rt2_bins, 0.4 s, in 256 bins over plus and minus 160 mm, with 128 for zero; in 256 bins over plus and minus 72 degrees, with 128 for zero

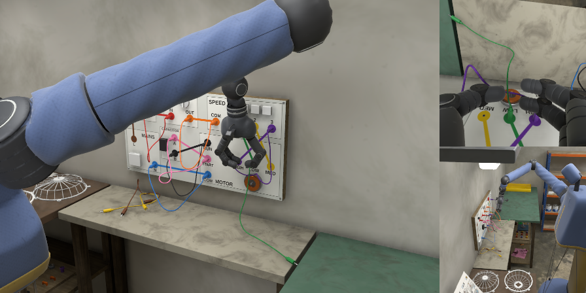R 777 -331 1055, 19 0 -98, -6 100 -1, 21, tips 0 -22 158, 15 21 160, -15 21 160. Base. Camera -398 -933 1526, 83 48 -29, 50 -87 -1

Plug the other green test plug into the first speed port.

0 74 98 134 128 143 91 221 128 128 128 128 128 128 128 128 128 128 128 128
